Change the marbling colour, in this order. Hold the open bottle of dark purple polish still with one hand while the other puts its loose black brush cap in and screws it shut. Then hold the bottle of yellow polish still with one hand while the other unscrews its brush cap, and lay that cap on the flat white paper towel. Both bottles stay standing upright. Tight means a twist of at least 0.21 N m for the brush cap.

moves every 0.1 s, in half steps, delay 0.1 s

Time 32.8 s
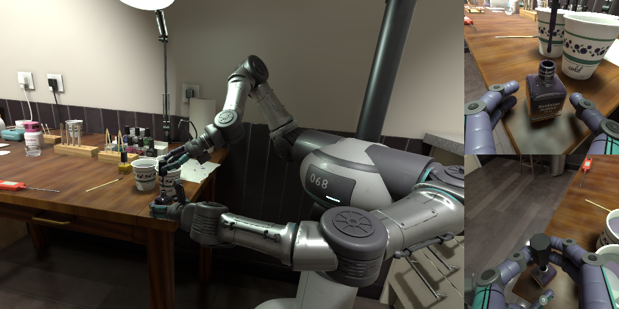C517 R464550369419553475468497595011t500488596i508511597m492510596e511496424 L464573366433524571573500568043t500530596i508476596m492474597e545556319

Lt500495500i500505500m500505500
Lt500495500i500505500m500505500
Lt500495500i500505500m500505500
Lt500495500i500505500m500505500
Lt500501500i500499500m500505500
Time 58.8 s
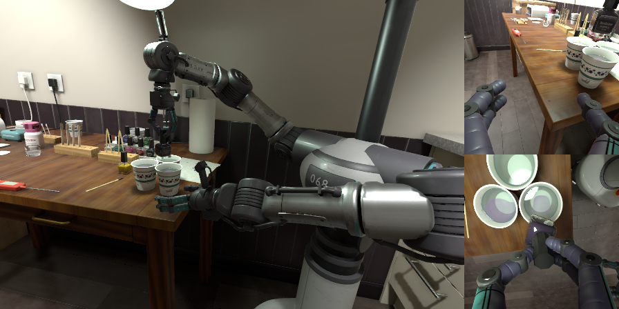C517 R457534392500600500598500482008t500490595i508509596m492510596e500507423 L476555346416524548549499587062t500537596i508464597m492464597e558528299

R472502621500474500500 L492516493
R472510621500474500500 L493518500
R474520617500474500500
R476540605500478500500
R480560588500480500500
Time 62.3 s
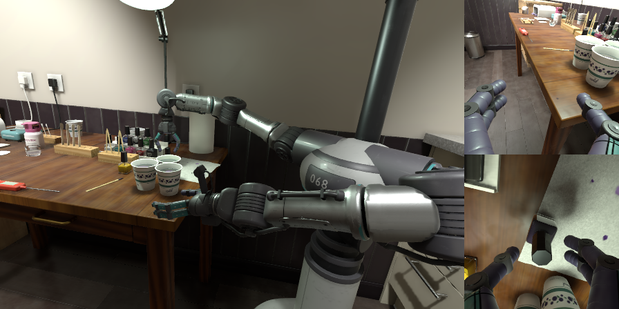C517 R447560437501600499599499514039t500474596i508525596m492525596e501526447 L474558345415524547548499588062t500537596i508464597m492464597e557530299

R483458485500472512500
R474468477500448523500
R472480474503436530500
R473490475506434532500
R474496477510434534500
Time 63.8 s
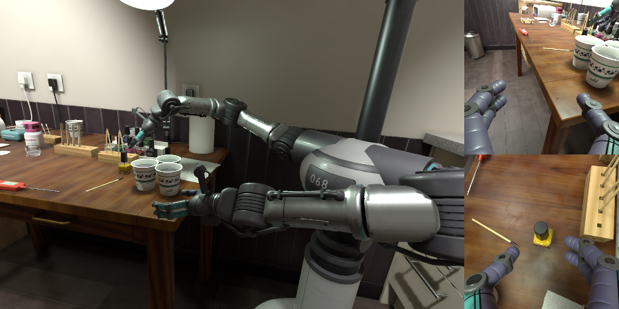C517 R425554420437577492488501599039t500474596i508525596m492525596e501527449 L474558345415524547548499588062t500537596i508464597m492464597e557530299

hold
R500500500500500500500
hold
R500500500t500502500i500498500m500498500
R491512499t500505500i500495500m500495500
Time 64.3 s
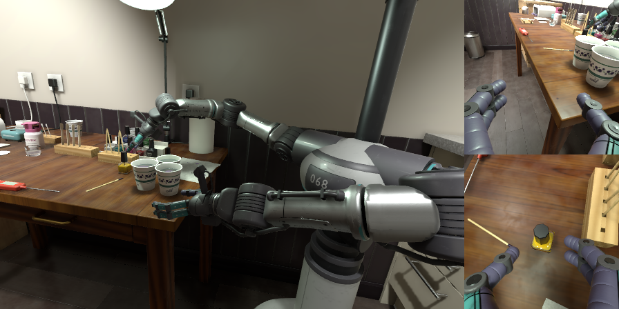C517 R424555420436577492487500599039t500474596i508525596m492525596e501527448 L474558345415524547548499588062t500537596i508464597m492464597e557530299

R482524499
R478526498t500505500i500495500m500495500
R482522499t500505500i500495500m500496500
R487516499t500505500i500495500m500496500
R491510499t500505500i500495500m500496500
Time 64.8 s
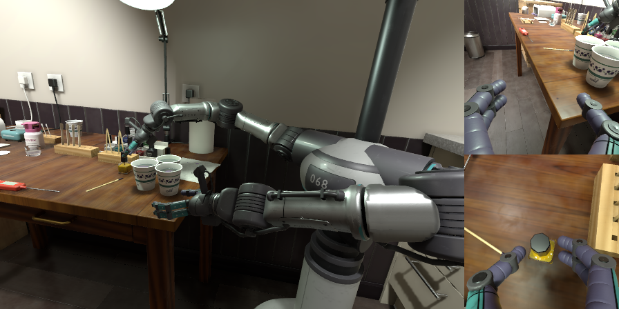C517 R419561419436577492487500599026t500481596i508519597m492519596e498528445 L474558345415524547548499588062t500537596i508464597m492464597e557530299

R496504500t500505500i500496500m500496500
R498502499t500505500i500496500m500496500
Rt500505500i500496500m500496500
Rt500505500i500496500m500496500
Rt500501500i500495500m500496500
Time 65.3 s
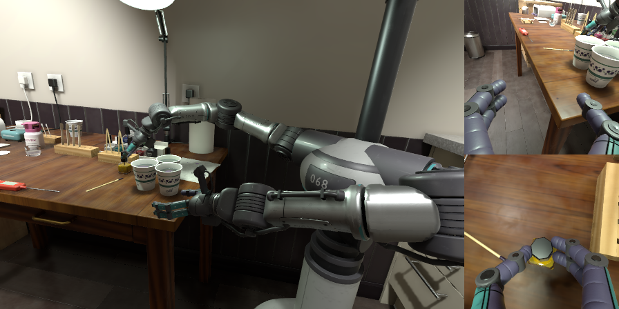C517 R418562419436577492487500599015t500487596i508513597m492514596e497528443 L474558345415524547548499588062t500537596i508464597m492464597e557530299

R502498501i500501500m500496501
R500492500t500503499i500499499m500499500
R501486498t500514494i500492497m500493497
R503478495t500522488i500484493m500486493
R502474492t500520489
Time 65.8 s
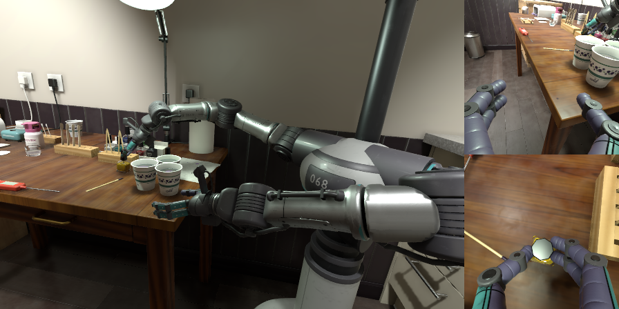C517 R418560419436577492487500599012t500489596i508513597m492512597e497527443 L474558345415524547548499588062t500537596i508464597m492464597e557530299

R501480494t500518490i500483493
hold
Rt500518490i500482492m500485493
Rt500521488i500481491m500483492
R501498494t500524485i500478489m500480490 L500502504
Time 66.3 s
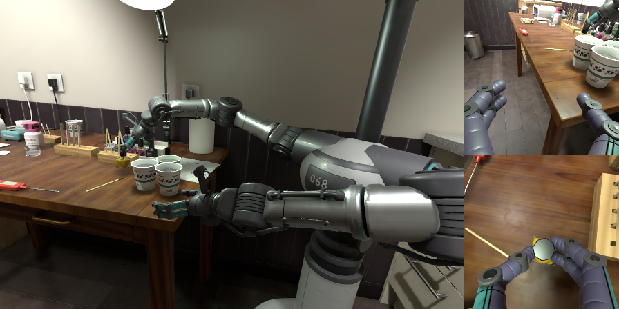C517 R419557418436577492487500599010t500490595i508513597m492512597e497526442 L474558345415524547548499588062t500537596i508464597m492464597e557530299

R503492472 L501510522500494500500
R506486443500502500500t500523485m500480489 L501520540500486500500
R509480419500504500500 L501528552500478500500
R511476404501506498500 L502532555500474500500
R511472392501506498500 L501530552500476500500
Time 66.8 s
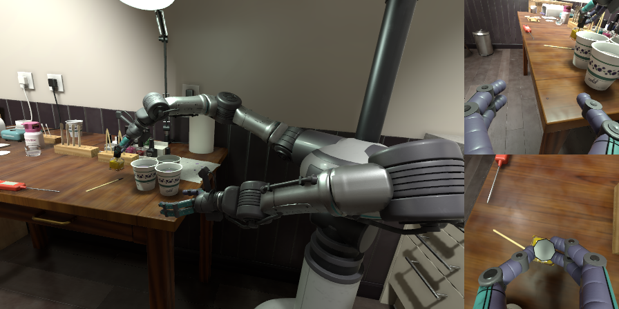C517 R420554404436577494489499599010t500491595i508513597m492512596e496522437 L474563354410524536537499593063t500537596i508464597m492464597e552526307

R514472387501506498500 L502526548500480500500e472492565
R533478391499508497500 L502522539500484500500e479498555
R555486405498508499500 L502518532500488500500e483508539
R581502432500508500500 L501510517
R600514458501508498500e526458504
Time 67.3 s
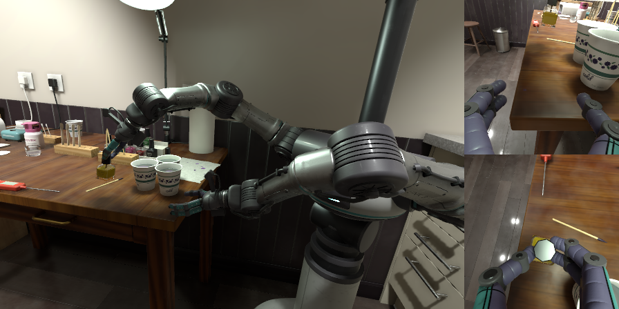C517 R429549376437578498496499600010t500491595i508513597m492512596e494515417 L475569365405524522522499597063t500537596i508464597m492464597e545525322

R607518473501506498500 L502500501
R603520480501506498500
R592522483
R579522485501504498500
R560526489
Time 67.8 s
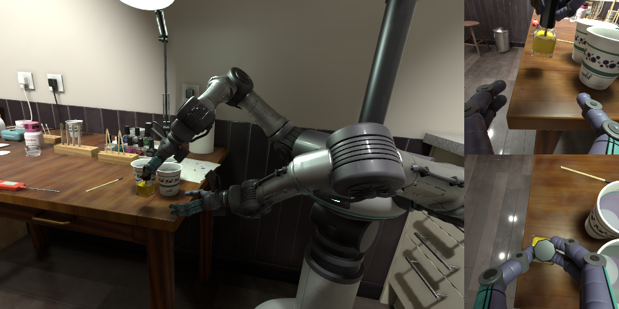C517 R456555369438578502501498600010t500491595i508513597m492512596e501505418 L475569365405524522522499598063t500537596i508464597m492464597e545526323

R542530493498502499500
R522526495
R508520498
R502514501
R500508500t500522486m500479488
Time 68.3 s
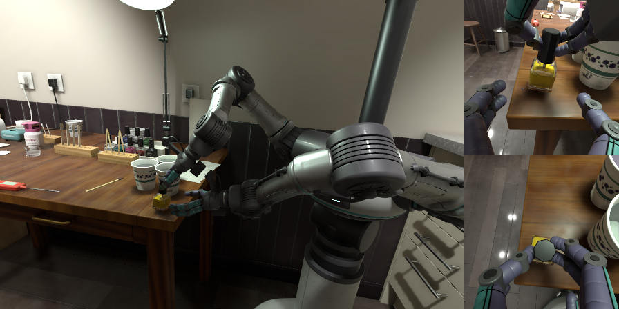C517 R464561368438578503503499600010t500491595i508513597m492512596e501504416 L475569365405524522522499597063t500537596i508464597m492464597e545526323

hold
hold
hold
hold
hold
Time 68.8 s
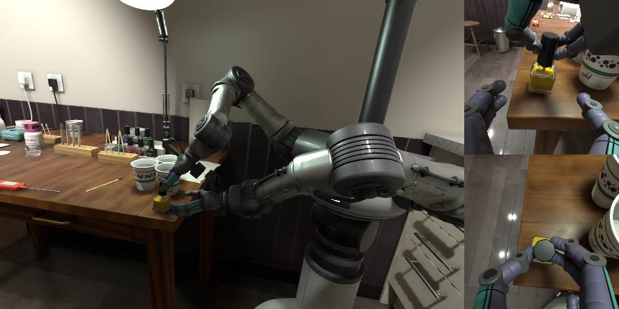C517 R464562368438579503503499600010t500491595i508512597m492512596e501505416 L475569365405524522522499597063t500537596i508464597m492464597e545526323

hold
hold
R497500501t500515492i500485493m500485493 L495500501t500497500i500503500m500503500
R495500501501502498500t500504499i500496499m500496499 L489502503t500494500i500505500m500505500
R493500500496506491500t500499500i500501500m500501500 L482504503i500505500m500505500
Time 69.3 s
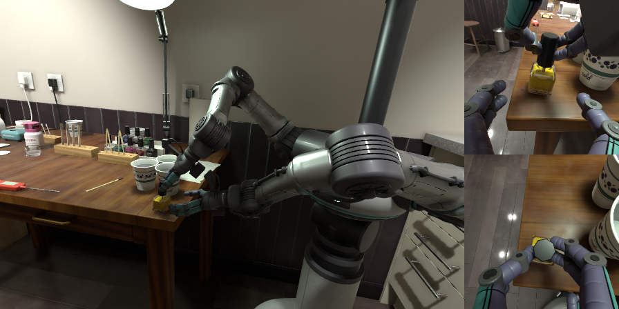C517 R463562368438579503503499600010t500490595i508513597m492511596e501505416 L474569365405524522522499597060t500536596i508465597m492465597e545526323

R494498499490512482500 L479506504i500505500m500505500e491522507
R496496500485524467500t500500499i500501500m500501500 L474508505i500505500m500505500e491530504
R496496500480538455500i500501500m500501500 L471508506t500499500i500505500m500505500e491536504
R495496501474554450500t500497500i500504500m500504500 L473506507t500498500i500505500m500505500e491534507
R496496502475570448500t500491500i500507500m500507500 L476506504t500497500i500505500m500505500e494522510
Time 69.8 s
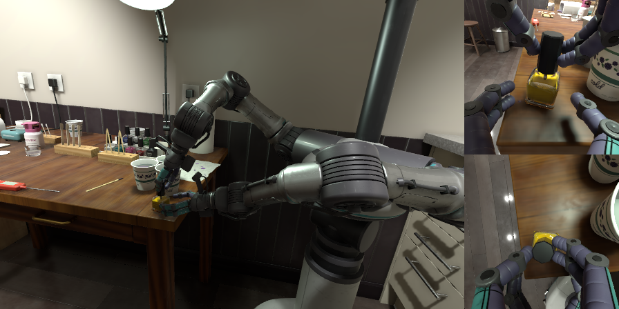C517 R462562368464593503528508596015t500488595i508515597m492514597e499508417 L467572366405524522522499598048t500532596i508472597m492472597e543532324

R497496501478584454500t500489500i500507500m500508500 L484504504t500496500i500505500m500505500e494512513
R497498498485594463500t500492500 L490504501t500496500i500505500m500505500e496512507
R498498499491600476500i500502500m500503500 Lt500496500i500505500m500505500
R500498500496602488500 Lt500495500i500505500m500505500
R502500501499602495500 Lt500495500i500505500m500505500
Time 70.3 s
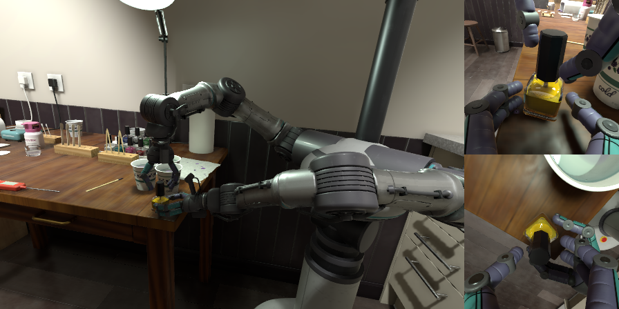C517 R462561368499600500592501540032t500478596i508522597m492521597e496512412 L464573367405524522522499597037t500527596i508479597m492479597e542536326

R500500500501604498500 Lt500495500i500505500m500505500
R500500500500604500500 Lt500495500i500505500m500505500
R500498500499604502500 Lt500499500i500505500m500500499
R500498500500604500500 L499498502t500491497i500506498m500507498
R500500500500604500500 Lt500474489i500518493m500519493
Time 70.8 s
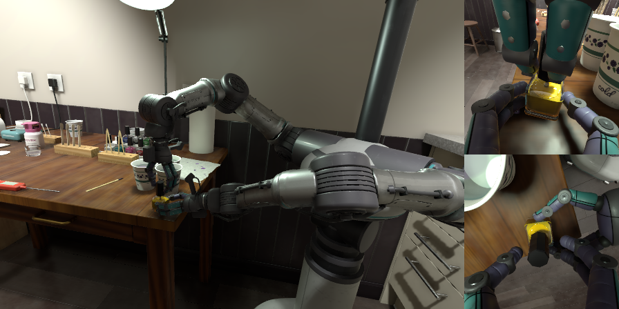C517 R462561368500600500584500446032t500478596i508522597m492521597e497510410 L464573367405524522522499598030t500523596i508483597m492482597e542536326

R502500501500604500500 L500502500t500463477i500527485m500529486
R502500501500604500500 L500504500t500463474i500530483m500530484
R500498500500604500500e507492492 L500506500t500463474i500531482m500531483
R500498500500602500500 Le501510494
R500500500500586500500 L501506498t500464475
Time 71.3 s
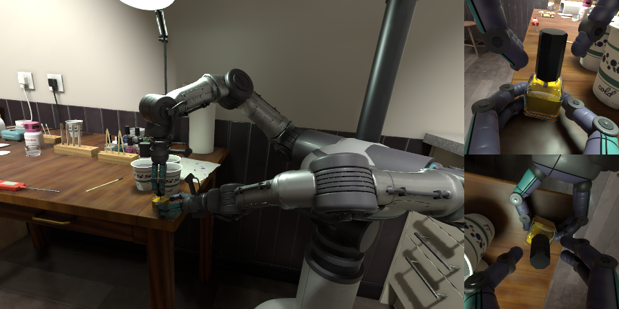C517 R462561368500600500502500400032t500478596i508522597m492521597e500507407 L464573367405524522522499597025t500520595i508484596m492483596e542537326

R500500500500566500500
R500500500500538500500
hold
hold
R498504499t500501500i500498500m500498500
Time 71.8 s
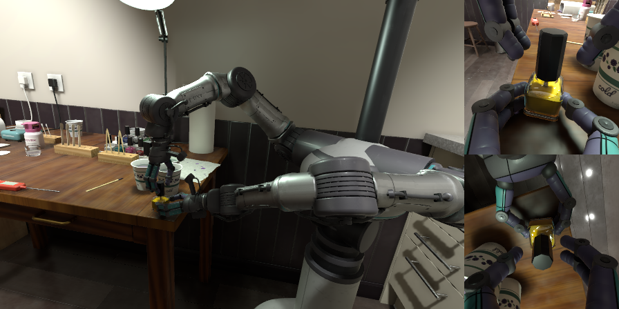C517 R462562368500600500461500408032t500478596i508522597m492521597e501506405 L464573367405524522522499597025t500520595i508484596m492483596e542538326

R498510499t500504500i500495500m500495500
R499510502i500495500
R499508502t500504500i500495500m500495500
Rt500504500i500495500m500495500
Rt500504500i500495500m500495500
